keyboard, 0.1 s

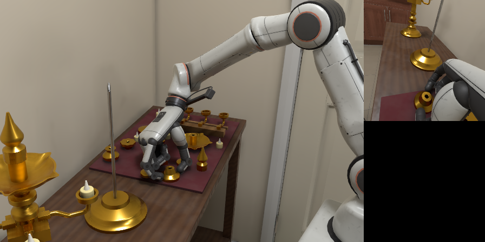R -19 591 927, 22 93 -30, -80 -1 -60, 28, tips 23 32 159, 24 99 158, 9 64 89, -14 60 80, -31 60 73. Base. Camera 1345, 1 42 91, 100 -2 0

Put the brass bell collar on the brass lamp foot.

> r12 x15 ring -1 1 -1
